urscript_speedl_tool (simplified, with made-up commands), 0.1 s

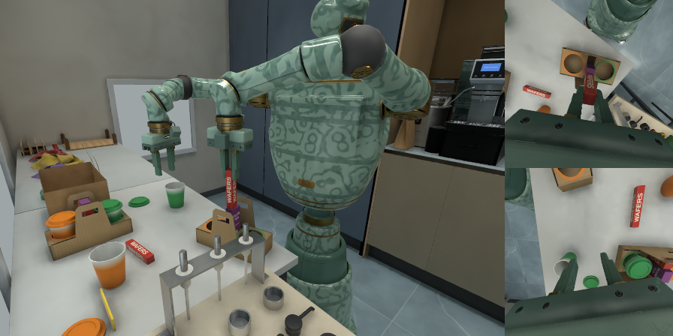R -275 264 769, 0 100 1, -50 1 -87, 43. L -55 230 637, 0 100 0, 87 0 -49, 20. Base. Camera 456, 0 32 95, 100 -1 0

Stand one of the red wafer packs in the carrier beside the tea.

right: speedl(in_tool([0.000, 0.000, 0.000, 0.00, 0.00, 0.00]), a=5)
right: rq_move(156)
left: speedl(in_tool([-0.030, 0.000, -0.021, 0.00, 0.00, 0.00]), a=5)
left: rq_move(212)
set_base([0.000, 0.000, 0.00])
